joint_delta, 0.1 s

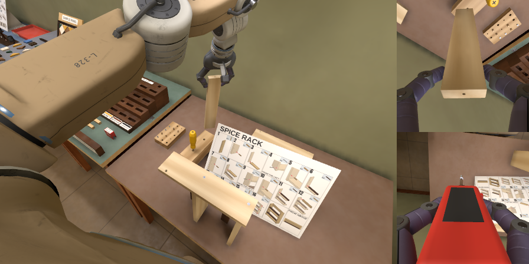R joints 140 34 -111 112 -84 41 73, 335 -260 533, -1 0 -100, 0 100 0, 34, tips 0 -27 145, 0 24 146. L joints 101 -1 -110 19 -83 4 61, 593 283 412, 27 23 -94, -65 76 0, 40, tips 0 30 146, 0 -26 146. Torso joints 700. Base. Camera 86 40 788, 57 35 -74, 52 -86 0

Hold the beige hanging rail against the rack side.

R501500500499499501500485t500539481i500448462 L500502504504499495501485t500492498i500512497 B499505573
